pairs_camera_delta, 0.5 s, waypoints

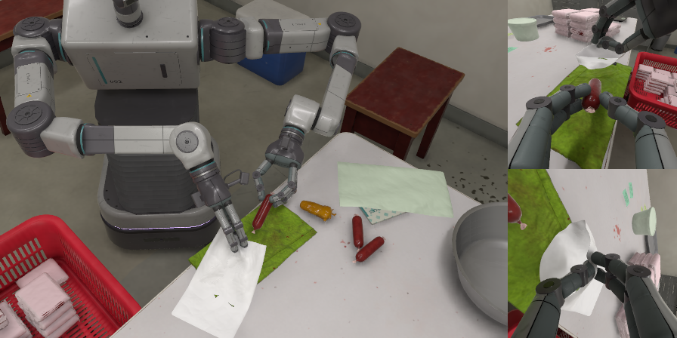R -36 154 1026, 41 91 7, 23 -3 -97, 0, tips 0 -3 146, 12 6 148, -12 6 147. L 36 66 1135, -35 88 -33, -93 -29 22, 13, tips 0 17 145, 12 -10 145, -12 -18 147. Camera 948, 4 -68 -73

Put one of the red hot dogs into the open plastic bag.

R: position x=+0 y=-1 z=+0 rotation rx=+0.2 ry=-0.7 rz=-0.1 thumb thumb_x=+0 thumb_y=+15 thumb_z=-8 index index_x=+0 index_y=-12 index_z=-6 middle middle_x=+0 middle_y=-12 middle_z=-6 | L: position x=+3 y=-7 z=-23 rotation rx=-0.7 ry=-0.4 rz=+0.2 grip=-12 thumb thumb_x=+0 thumb_y=-8 thumb_z=-3 index index_x=+0 index_y=+3 index_z=-1 middle middle_x=+0 middle_y=+9 middle_z=-2
